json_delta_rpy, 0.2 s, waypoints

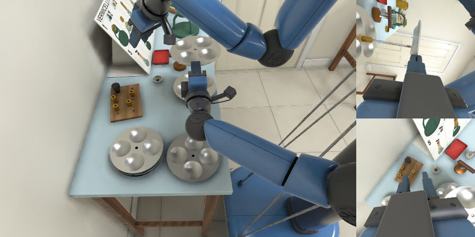R 561 -319 1082, 49 -33 -80, -64 -77 -7, 33. L 389 -258 1017, 1 -100 3, 0 3 100, 3. Base. Camera 414 275 1442, 5 -61 -79, -100 0 -6

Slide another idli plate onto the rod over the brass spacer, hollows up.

{"right": {"position": {"x": 0.2, "y": 0.0, "z": -0.1}}, "left": {"position": {"x": 2.2, "y": -0.4, "z": -4.3}, "rotation": {"roll": -0.2, "pitch": 0.0, "yaw": 0.0}, "grip": 0.00}, "base": {"forward": 0.0, "left": -0.2, "turn_left": 0.0}}
